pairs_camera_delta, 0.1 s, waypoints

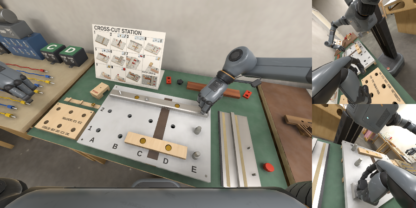R 218 21 532, 0 61 79, -83 44 -34, 16, tips 17 23 123, 25 66 124, 6 45 64, -14 43 56. L -469 -19 437, 0 61 79, -96 -22 17, 18, tips 17 -22 108, 26 -70 109, 6 -44 75, -13 -40 67. Base. Head 0 53. Camera 533, 0 -60 -80

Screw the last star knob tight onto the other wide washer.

R: position x=-2 y=-1 z=+1 rotation rx=+0.4 ry=+5.6 rz=+7.3 grip=-15 thumb thumb_x=+8 thumb_y=+34 thumb_z=-13 index index_x=-2 index_y=-31 index_z=-14 middle middle_x=+0 middle_y=+0 middle_z=+0 ring ring_x=+0 ring_y=+0 ring_z=+0 | L: position x=-2 y=+0 z=+1 rotation rx=+0.0 ry=+0.0 rz=+0.0 grip=+1 thumb thumb_x=+0 thumb_y=+1 thumb_z=+0 index index_x=+0 index_y=+0 index_z=+0 middle middle_x=+0 middle_y=+0 middle_z=-1 ring ring_x=+0 ring_y=+0 ring_z=+0 | base forward=+0 left=+0 turn_left=-0.1 | head pan=+0.1 tilt=+0.0
